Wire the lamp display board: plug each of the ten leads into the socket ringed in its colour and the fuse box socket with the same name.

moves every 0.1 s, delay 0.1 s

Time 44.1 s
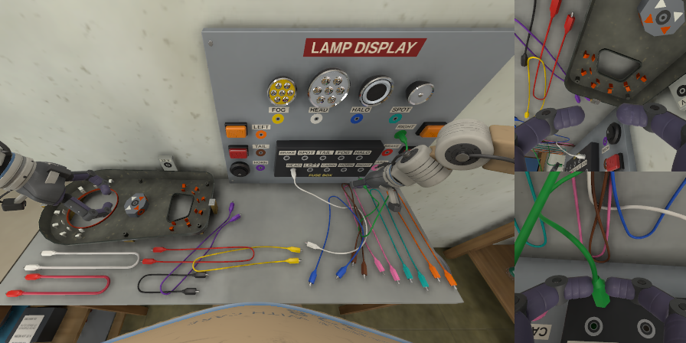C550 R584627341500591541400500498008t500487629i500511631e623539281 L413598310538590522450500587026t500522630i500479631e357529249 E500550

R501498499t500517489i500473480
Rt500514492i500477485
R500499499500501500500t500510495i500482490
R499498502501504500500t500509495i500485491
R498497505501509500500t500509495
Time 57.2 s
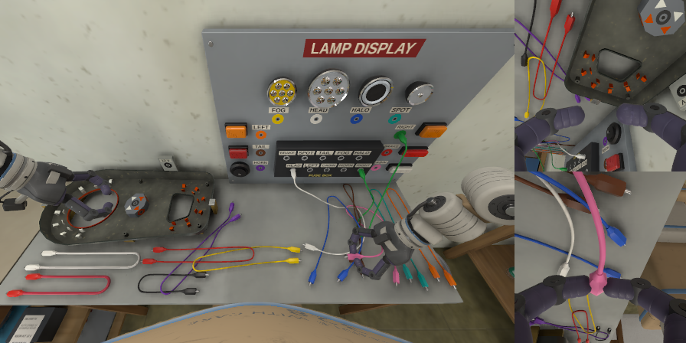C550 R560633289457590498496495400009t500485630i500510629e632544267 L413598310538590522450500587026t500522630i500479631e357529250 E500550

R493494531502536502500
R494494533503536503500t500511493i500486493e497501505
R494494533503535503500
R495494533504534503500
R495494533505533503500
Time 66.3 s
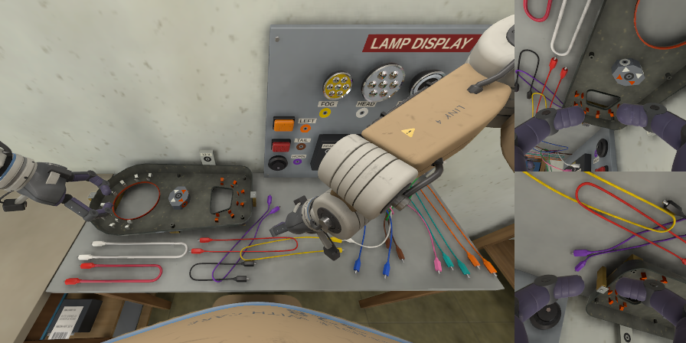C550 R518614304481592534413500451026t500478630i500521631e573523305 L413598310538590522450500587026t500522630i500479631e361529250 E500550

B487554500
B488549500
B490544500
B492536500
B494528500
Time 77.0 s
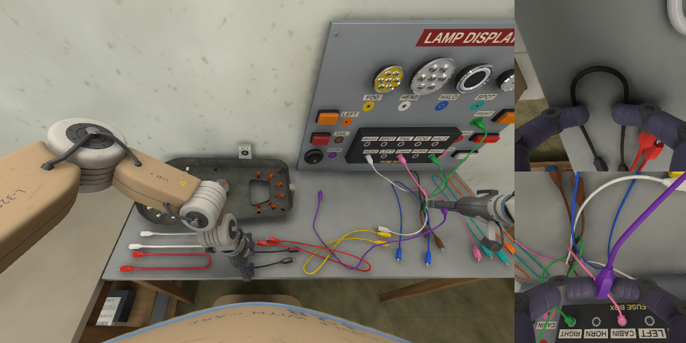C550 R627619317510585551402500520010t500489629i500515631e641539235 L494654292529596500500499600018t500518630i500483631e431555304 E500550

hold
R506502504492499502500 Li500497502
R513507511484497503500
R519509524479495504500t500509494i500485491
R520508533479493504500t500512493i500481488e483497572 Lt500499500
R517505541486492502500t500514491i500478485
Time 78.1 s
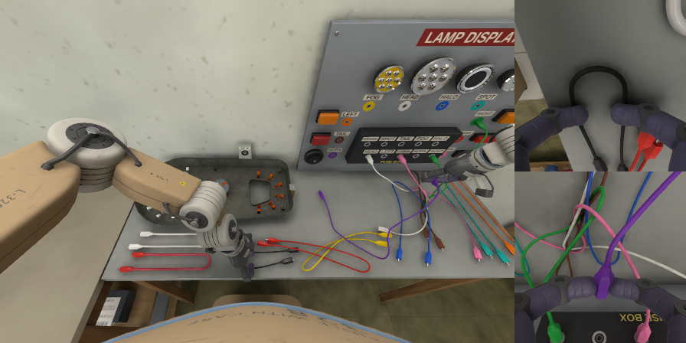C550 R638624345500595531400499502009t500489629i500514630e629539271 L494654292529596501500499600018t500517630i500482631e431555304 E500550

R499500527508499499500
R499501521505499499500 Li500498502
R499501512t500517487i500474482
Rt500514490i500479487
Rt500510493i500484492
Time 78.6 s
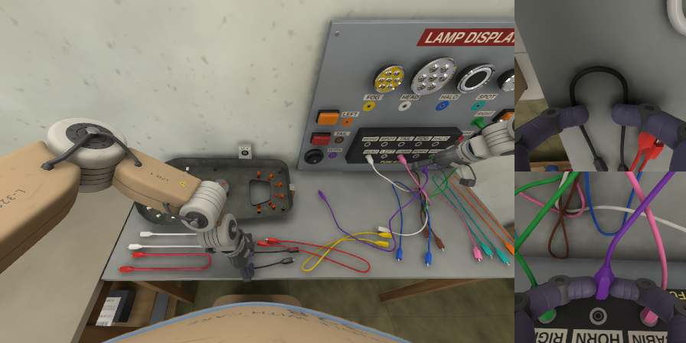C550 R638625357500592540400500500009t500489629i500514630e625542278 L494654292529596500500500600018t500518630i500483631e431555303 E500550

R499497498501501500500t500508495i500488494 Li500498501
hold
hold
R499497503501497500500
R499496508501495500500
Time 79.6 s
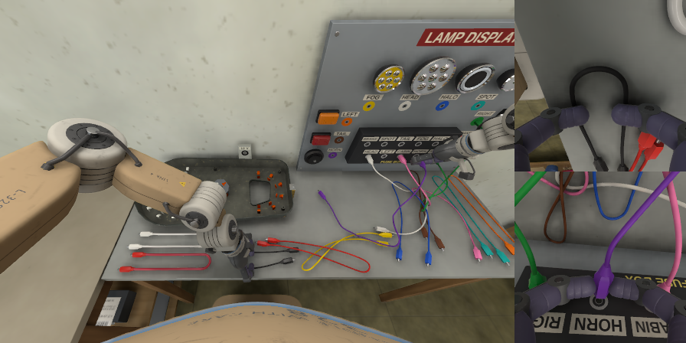C550 R638624363497590542400500492009t500489630i500514630e620543283 L494654292529596500500500600018t500518630i500483631e431555303 E500550

R498498504
R498498502500500500500
R498498500
hold
R498498499
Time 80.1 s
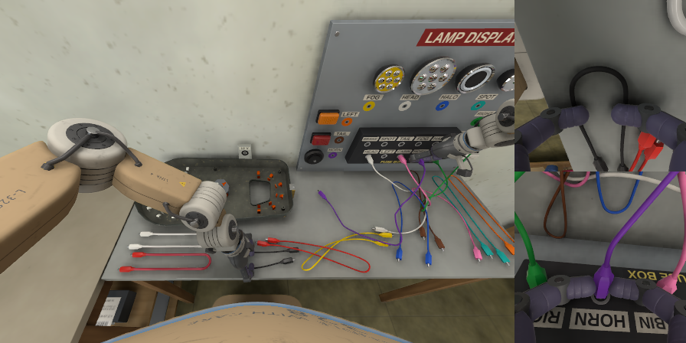C550 R638624365497591542400500492009t500489630i500514630e616544287 L494654292529596501500499600018t500517630i500483631e431555303 E500550

R498498500
R498497501t500510493i500486492
R498497503t500511492i500483491
R498497505t500513490i500480488
R498497505t500515489i500478486 Li500499502
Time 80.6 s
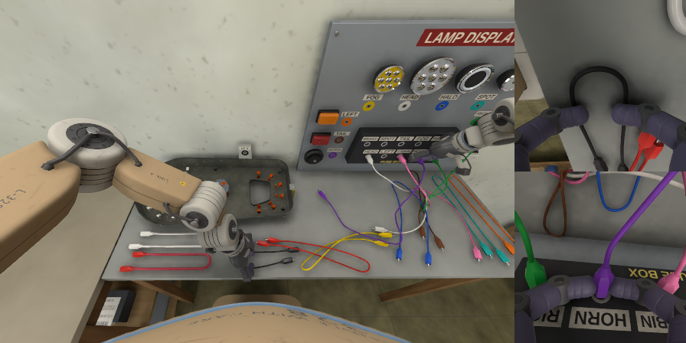C550 R638624367497591542400500492009t500489629i500515630e613545289 L494654292529596501500499600018t500518630i500483631e431555304 E500550

R498496506t500516488i500475484
R498496507t500518486i500473481
R498494508t500517487
Rt500516488i500472480
Li500497501
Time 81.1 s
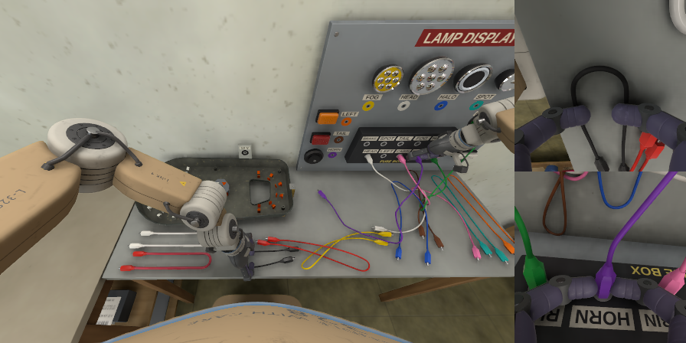C550 R639624369497591541400500492009t500490629i500515630e606549295 L495654293529596501500499600017t500518631i500484631e431555305 E500550

R498494507 Lt500499499
hold
Li500497501
hold
R498496503
R498497499501500500500e508493496 Li500497502
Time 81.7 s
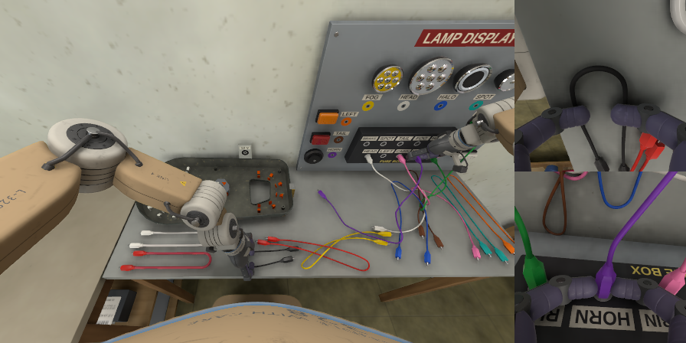C550 R639625369497591541400500492009t500490629i500515630e605549296 L495654293529596501500499600017t500517630i500484630e431555305 E500550

R498498497500500500500e512491494 Lt500501501
R498499496e512493494
hold
hold
hold
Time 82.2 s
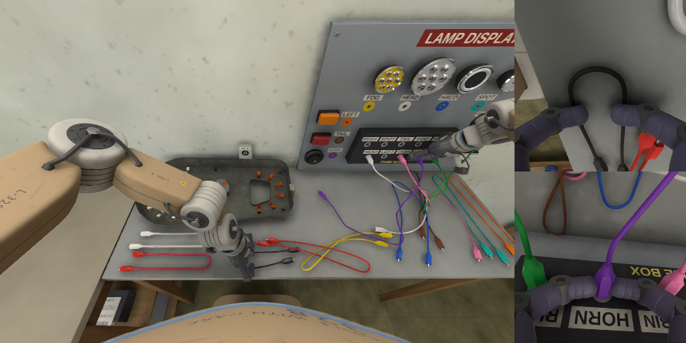C550 R639625368497591542400500492009t500490629i500515630e610546291 L495654292529596500500500600018t500517630i500482631e431555304 E500550

L499499499
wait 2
R498498496 Lt500501501
L499499499i500499501
hold
Lt500501500i500499500
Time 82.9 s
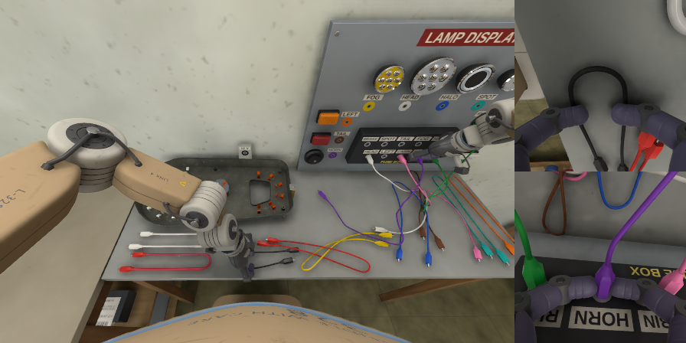C550 R638625367497591542400500492009t500490629i500515630e611545291 L494654292529596500500500600019t500517630i500482631e431555303 E500550

hold
Ri500474482 Lt500502500i500498500
R498499497t500508495i500486493 Lt500506500i500495500
R498499498t500499500i500499500 Lt500506500i500494500
R498498499t500497500i500502500 L499491499500499500500t500505500
Rt500495500i500504500 L498478500500498500500
L495463503501493502500t500499500i500501500
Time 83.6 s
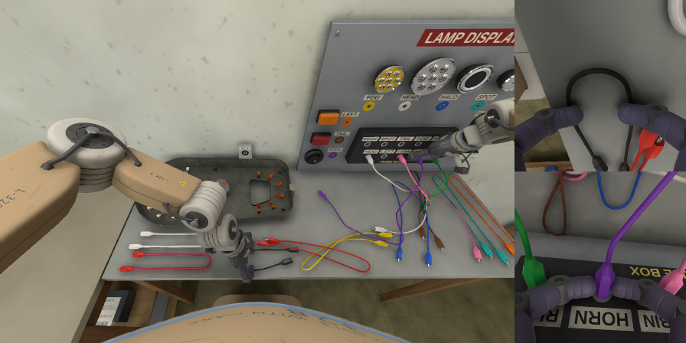C550 R639624368497591541400500492012t500488629i500516630e610546292 L495653292529596501500499600030t500524630i500477631e431554304 E500550

L490453507502485504500t500498500
R498494495i500502500 L485453511502477504500t500497500i500502500
R498488492 L482460513501472504500e499465503
R498483488500499500500t500498500i500499500 L480468513501468502500i500501500
R498480484500498500500t500496501i500500501 L478474512501467501500
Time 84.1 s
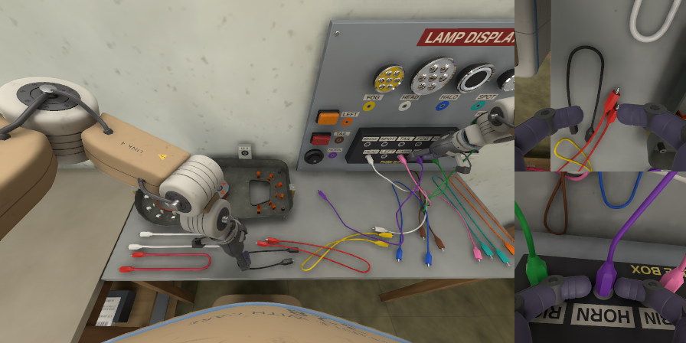C550 R639623367497591542400500492019t500484629i500520630e612544290 L489633296523597510470497595027t500522630i500478631e429539305 E500550

R497478477498495502500t500495501i500501501 L476478511502466498500
R496477469497492503500 L475479510503466496500
R493480464496488504500 L475480508505467494500
R490483461495485504500t500499500 L475480507507468492500e493484498
R484486458494481504500 L479482504508472492500e501480498
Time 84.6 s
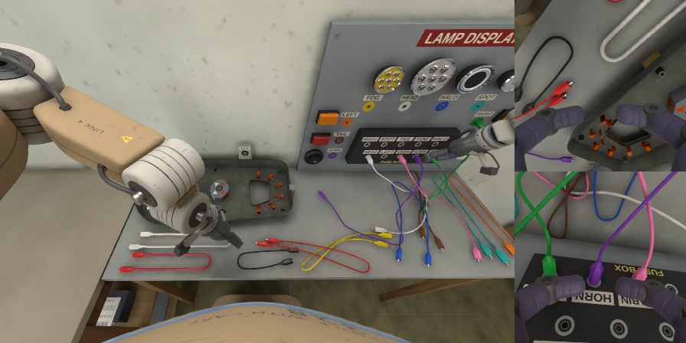C550 R638614355490592538402497482025t500479630i500520631e625535278 L477622303517595526422496563026t500521630i500479631e424530305 E500550

R478487456494477503500 L483486502508478493500e512476497
R471487454495473502500 L489490500506486495500e514481497
R465487452495471501500 L494495499e507491498
R459488454496469500500
R455488457497469499500
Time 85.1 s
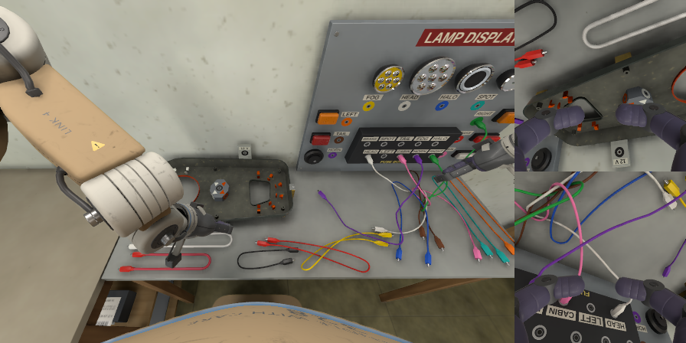C550 R625607333474594523417491444025t500479630i500521631e633530265 L470615305516590541406501534026t500521630i500479631e427521304 E500550

R451488460498468498500
R450489464500469497500
R446489467502469498500
R444489469503469498500
R448489474504473499500
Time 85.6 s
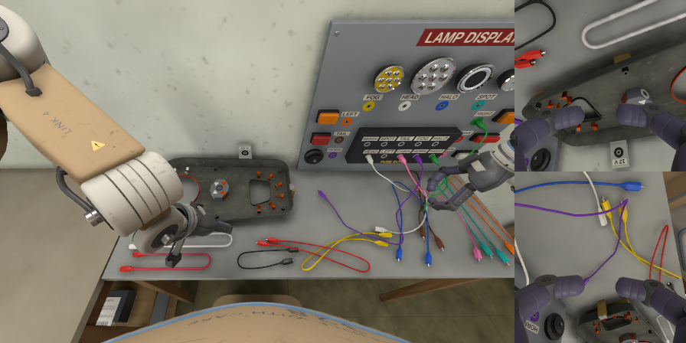C550 R602602314472596508457494410025t500479630i500521631e636529258 L470615305516590541406500534026t500521630i500479631e428521304 E500550

R458491481504478500500e495492508
R472494488502486501500
hold
hold
hold
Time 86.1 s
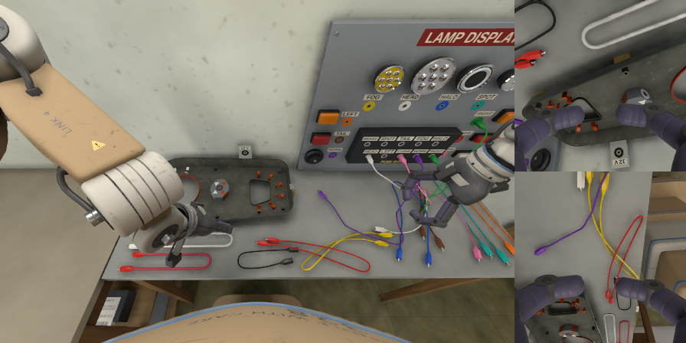C550 R584599306472596504488500401025t500479630i500521631e635526260 L470615305516590541406500535026t500521630i500479631e428520304 E500550

hold
hold
hold
L499500498
hold
L499499498
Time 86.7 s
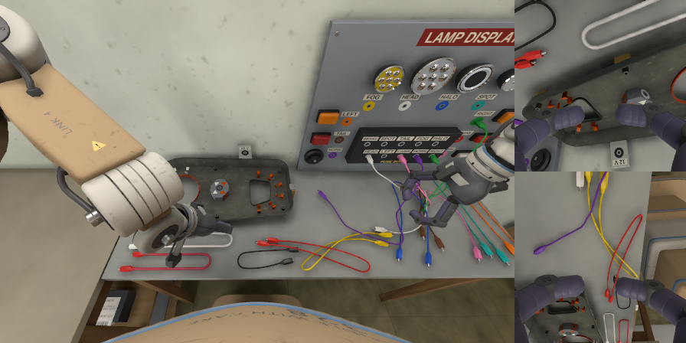C550 R584599306471596503488500401025t500479630i500521631e635526260 L470615305516590541406500535026t500521630i500479631e428521304 E500550

hold
hold
B500499500
B501494500
B502484500
R500499499 B503472500
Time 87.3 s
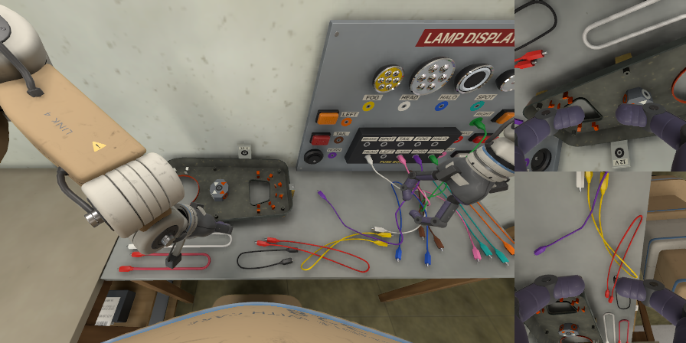C550 R585599306471596503488500401025t500479630i500521631e635526260 L471615305516590541406501535026t500521630i500479631e428521304 E500550

B505462500
B506453500
B507444501
B508439501
B509432500
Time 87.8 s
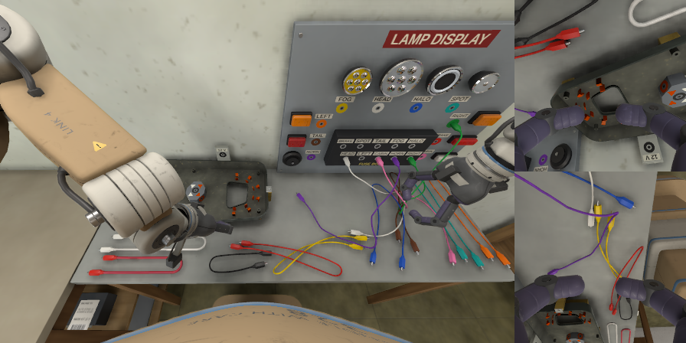C550 R584599306471596503488500401025t500479630i500521631e632526260 L471615305516590541406501535026t500521630i500479631e426521304 E500550

B508430500
B508429500
B509429501
B508435500
B508437500
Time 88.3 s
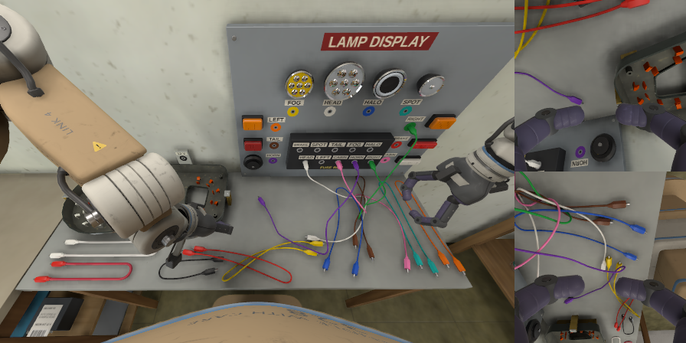C550 R584599306471596503488500401025t500479630i500521631e630526260 L470615305515590541406500535026t500521630i500479631e424521304 E500550

B507446500
B506453501
B504462500
B503472500
B502484500
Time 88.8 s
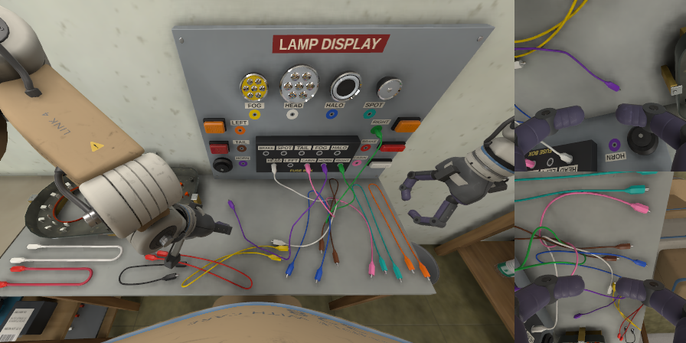C550 R583599306471596503488500401025t500479630i500521631e632526260 L469615304515590541406500534026t500521630i500479631e425521304 E500550

hold
hold
hold
hold
hold
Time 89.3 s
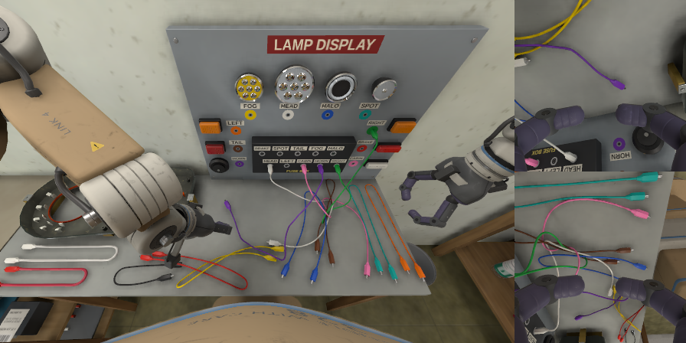C550 R584599306471596503488500401025t500479630i500521631e635526260 L470615305516590541406501534026t500521630i500479631e428521304 E500550

hold
Le493510502
R497498499 Le490517503
L499500503498498499500
L503502514495493499500
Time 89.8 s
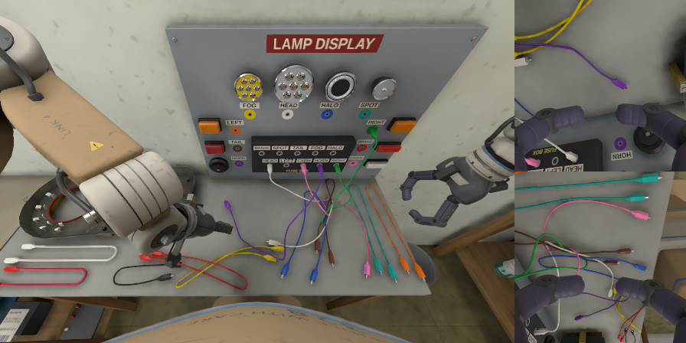C550 R584599306471596503488500401025t500479630i500521631e634526260 L470615305516590541406501534026t500521630i500479631e426523305 E500550

L507504527493487497500e481515501
L508509537493480496500e486516501
L506513540497475496500e502517502
L505517537503472497500e521516503
L503519531509471500500e536519503
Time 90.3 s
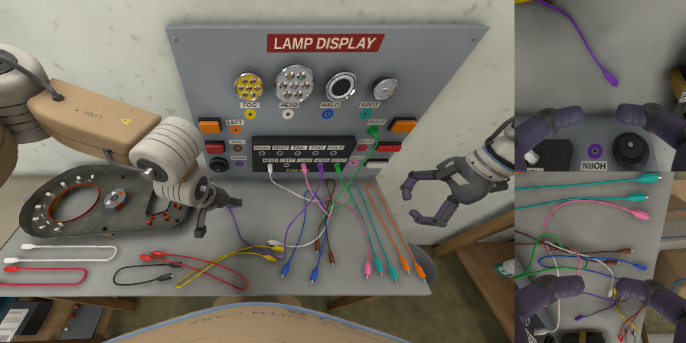C550 R584599306471596503488500401025t500479630i500521631e635526260 L473620321508593536400507504026t500521630i500479631e421530305 E500550

L500524526513470504500
L498528521516473507500
L496533519518475511500
L496533516516481511500
L497528514511489508500
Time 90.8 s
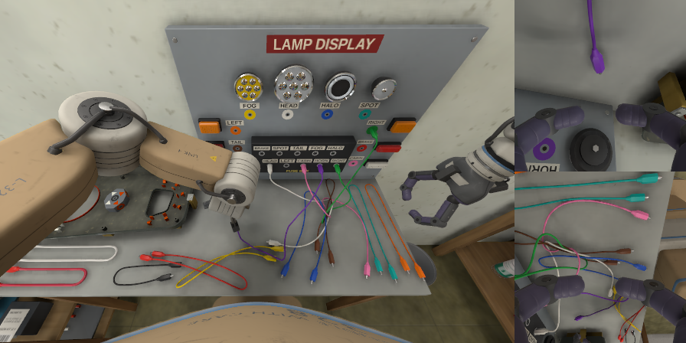C550 R584599306471596503488500401025t500479630i500521631e634526260 L472635334476581553409501458026t500521630i500479631e445544303 E500550

L497521511507494504500e518528487
L498510505
hold
hold
hold
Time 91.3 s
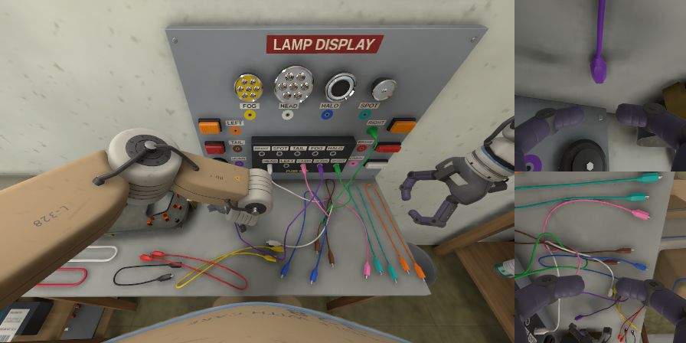C550 R584599306471596503488500401025t500479630i500521631e634526260 L471643338468575557413500451026t500521630i500479631e455555298 E500550

hold
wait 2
L500498499
hold
hold
L499499499
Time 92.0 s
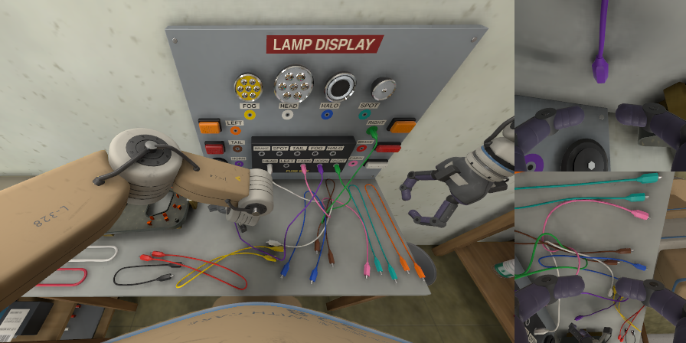C550 R584599306471596503488500401025t500479630i500521631e634526260 L471642338468575558413500451026t500521630i500479631e455555298 E500550

L499500499
L498508499
L498517500e498519495
L498520500e497523493
L498518499e497521493
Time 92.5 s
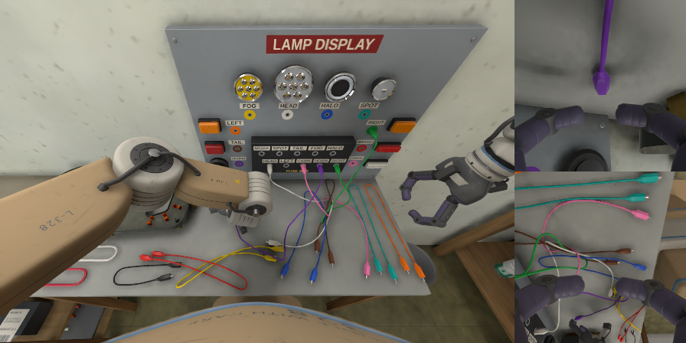C550 R584599306471596503488500401025t500479630i500521631e634526260 L471647338468575557413500451026t500521630i500479631e454559297 E500550

L498514499e498516494
L499512499t500496500i500505500e499512495
L499507499
L499504498t500496500i500505500
Lt500497500i500505500
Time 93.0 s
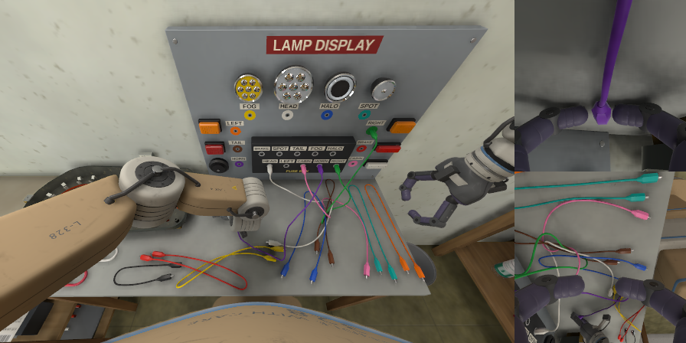C550 R584599306471596503488500401025t500479630i500521631e634526260 L471654339468575558413500451019t500518630i500483631e453567294 E500550

Li500505500
Lt500497500i500505500
Lt500502500i500501500
Lt500495497i500509495
Lt500488493i500519488
Lt500483489i500526481
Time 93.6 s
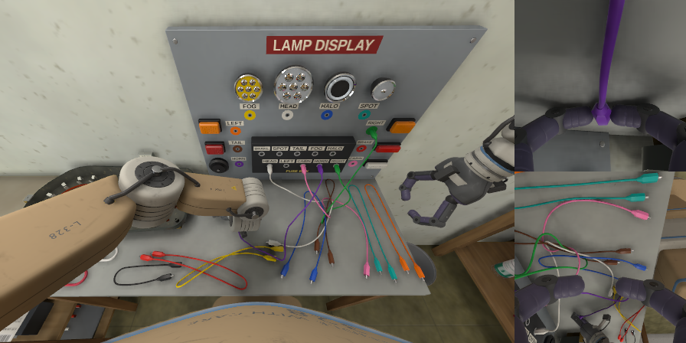C550 R584599306471596503488500401025t500479630i500521631e634526260 L471654339468575558413500451012t500516629i500487630e453567295 E500550

hold
Lt500482489i500525482
Li500525483
hold
L500492495499500499500
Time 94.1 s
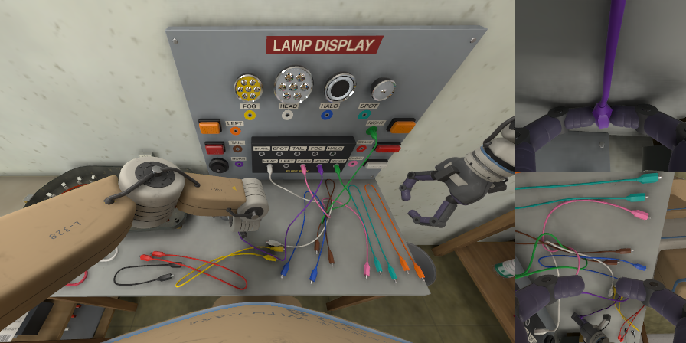C550 R584599306471596503488500401025t500479630i500521631e634526260 L471654339468575558413500451009t500515629i500489629e453567295 E500550

L501480490497501497500
L503471494492506490500
L507468502486512481500e444460528
L509473511483517474500
L511481517484519471500
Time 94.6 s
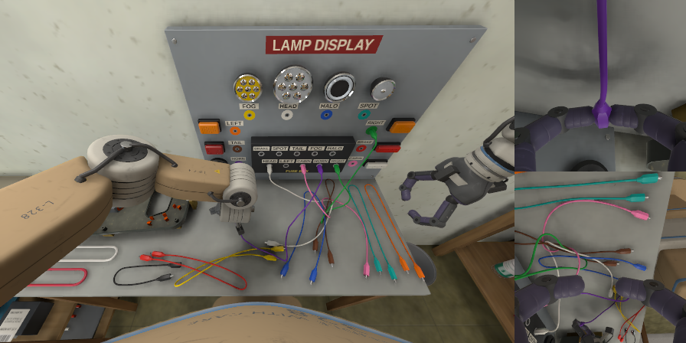C550 R584599306471596503488500401025t500479630i500521631e634526260 L473645337483584551409507458009t500514629i500489629e440557302 E500550

L511486521489521468500
L511488521495521466500
L509489519501518464500
L506489515505513463500
L503489511509507463500
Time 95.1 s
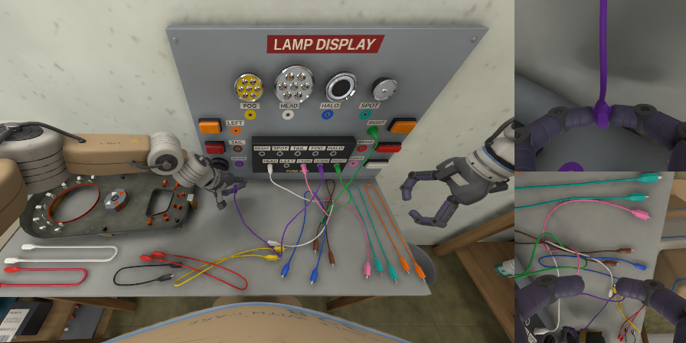C550 R584599306471596503488500401025t500479630i500521631e635526260 L481639346544584532415551485009t500514629i500489629e406554300 E500550

L502489508511502463500
L501489506512495465500e487543471
L501489505512490465500e497547469
L501490507509488471500e508542475
L503494511506489480500
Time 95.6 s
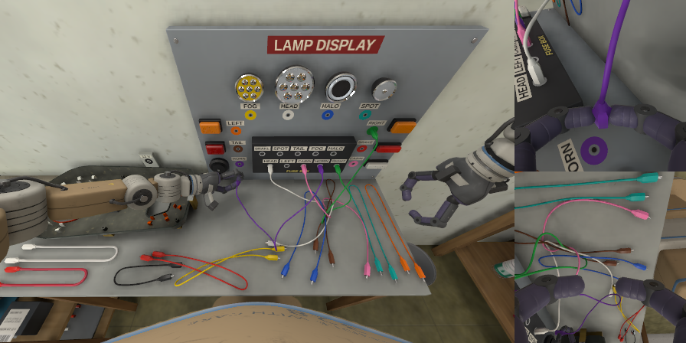C550 R584599306471596503488500401025t500479630i500521631e635526260 L484633351582537544460591498009t500514629i500489629e395574286 E500550

L503495511504492488500
hold
Lt500484490i500523485
Lt500488492i500518489
Lt500491495i500513494
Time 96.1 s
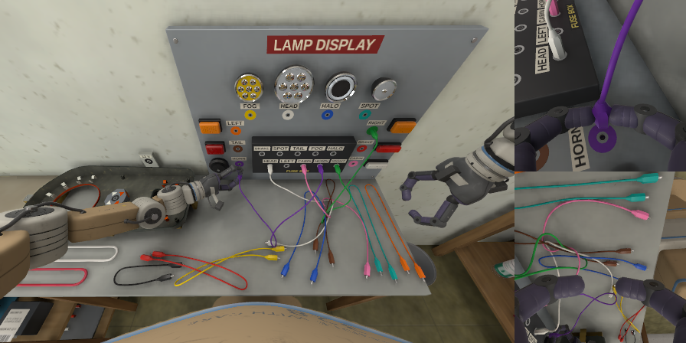C550 R584599306471596503488500401025t500479630i500521631e635526260 L485631356582519555478598500009t500514629i500489629e399583282 E500550

Lt500492495i500512494
hold
hold
L498498503
L495497509500499499500
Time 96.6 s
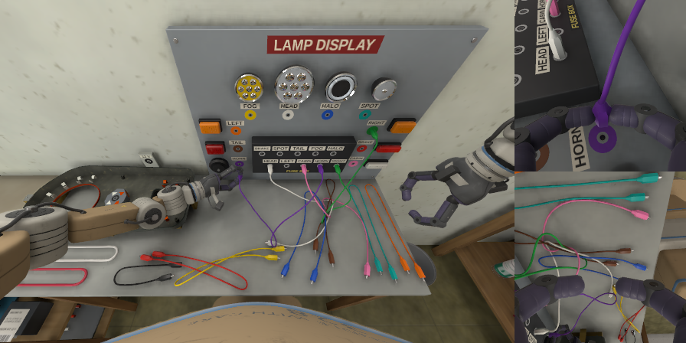C550 R584599306471596503488500401025t500479630i500521631e635526260 L485631356582518555478598500009t500515630i500489630e399583282 E500550

L495496512
L496497511
L498498509
L499499506
L499499503
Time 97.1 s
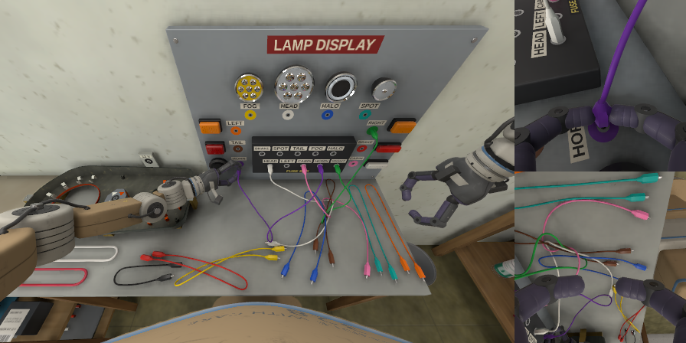C550 R584599306471596503488500401025t500479630i500521631e635526260 L484631361581518555479598500009t500515630i500489630e402583283 E500550

L499498501
L499498501
hold
L499498502t500490494i500514493
L499498503t500488492i500516490
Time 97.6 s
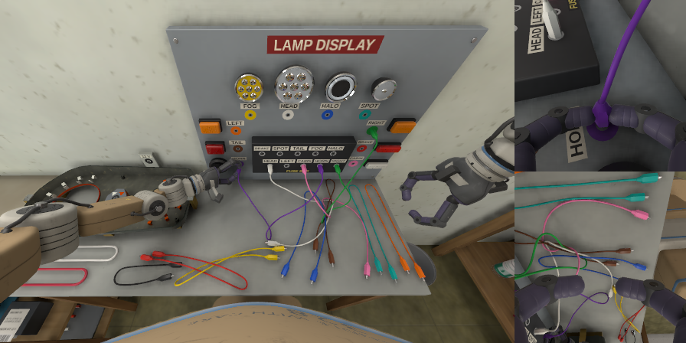C550 R584599306471596503488500401025t500479630i500521631e635526260 L484631362581518555479598500009t500515630i500489630e403583284 E500550

L499498505t500486491i500519488
L499497507t500485490i500522486
L499497509t500483488i500524483
L498497510t500482487i500525482
L497496512
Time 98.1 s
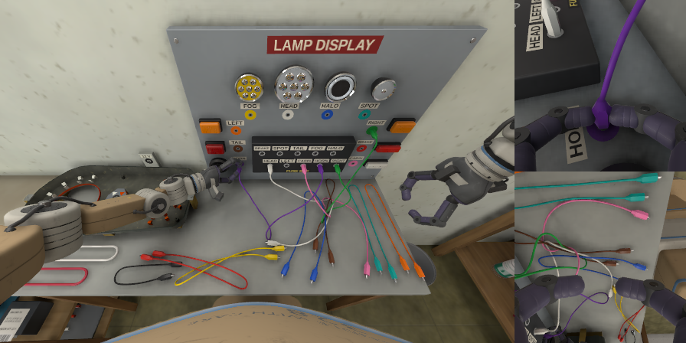C550 R584599307471596503488500401025t500479630i500521631e635526261 L484631364582518555479598499009t500514629i500489629e405583285 E500550

L497496512
L497495511t500483489i500526481
hold
hold
L498497506
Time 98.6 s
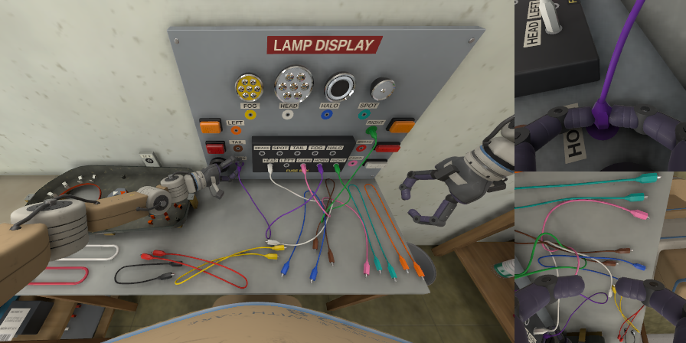C550 R584599307471596504488500401025t500479630i500521631e635526262 L484631366582518554479598499009t500514628i500489629e406583287 E500550

L498498501500499500500
L499498498500500499500
L499499496
hold
hold
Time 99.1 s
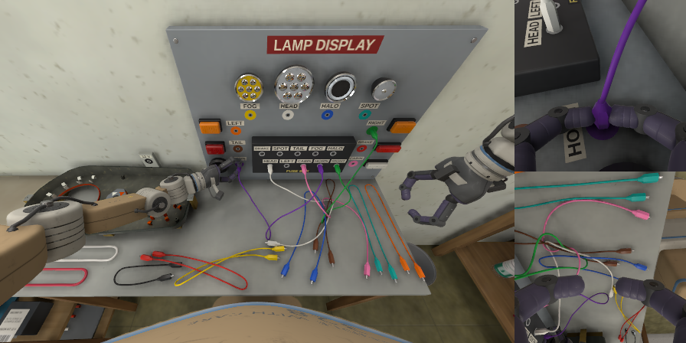C550 R584599307471596503488500401025t500479630i500521631e635526260 L484631364582517555480598499009t500514629i500489629e405583285 E500550

Rt500498500i500502500 L500499498t500487492i500521487
R498500498500499500500 L499499499t500495497i500508496
R493508497498494503500 Lt500501500i500499500
R488519495496489506500 L500499499t500503500i500497500
R485530490495483509500 Lt500505500i500496500
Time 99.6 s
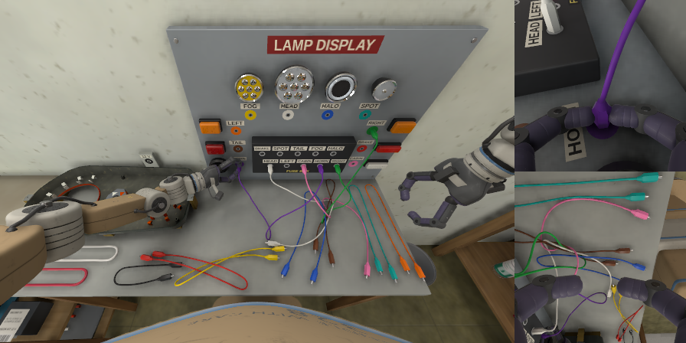C550 R583600306469595501491499400029t500477630i500522631e635527261 L484631364582517555480598499010t500515629i500488630e405583285 E500550

R483536486495478511500 L499498499
R485538481496475512500 L494497495t500501500
R488537477496474512500 L488496491i500498500
R492536473497475512500 L482493486500500501500i500498501
R495535471498476513500 L478490482501502504500t500503501i500495501
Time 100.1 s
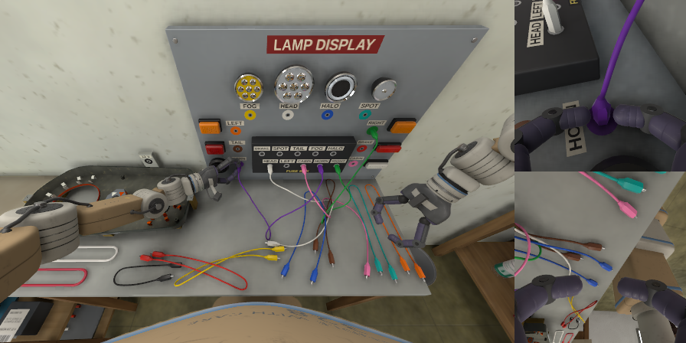C550 R576619298456587479530492405029t500477630i500522631e631534269 L482630363582518555479598499018t500519629i500484629e402583284 E500550

R499537470498476513500 L471483474502505510500t500503501
R502538472499478512500e487519518 L465477466502509515500e450456495
R503535479500485508500e488519514 L462474462503513519500
R503530486501491505500e491521509 L460472461505516522500
R501516493 L462473463506519523500
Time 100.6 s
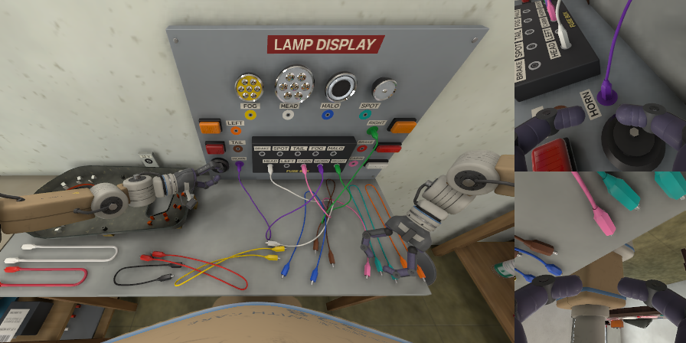C550 R576638284452577458565498424029t500477630i500522631e626544276 L467622349582533547460592505025t500522630i500479630e380566279 E500550

R500505497 L463474464507521523500
L463475465509524523500
R500499500500500500500 L462476466510526523500
L462477468511528522500
L463479470511528522500
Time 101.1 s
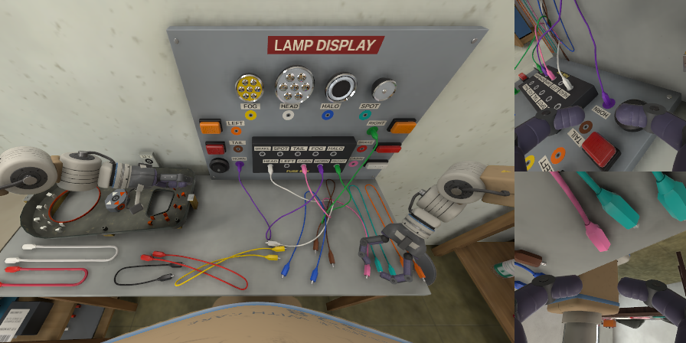C550 R576643283452576457567500426029t500477630i500522631e625548277 L448611330576560525435567537026t500522630i500479630e366543270 E500550

L462480471512530522500
L463482473512530521500
L463483475512531521500
L462486477513532521500
L462488480513532521500
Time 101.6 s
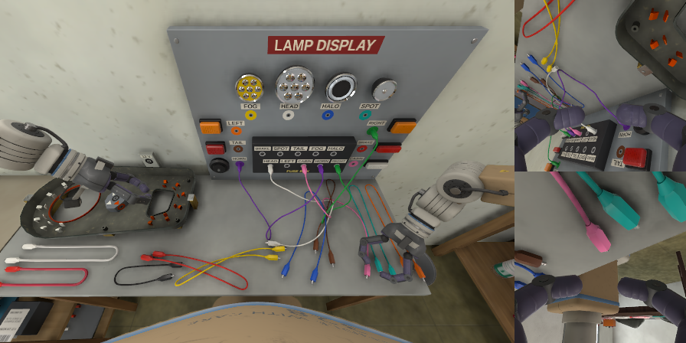C550 R576643283452576456567500426029t500477630i500522631e625548277 L429603316558581507446531578026t500522630i500479630e362531263 E500550

L463490483512531520500
L470493487510526517500e502486499
L477496491508520514500
L488498496504511508500
L495498499
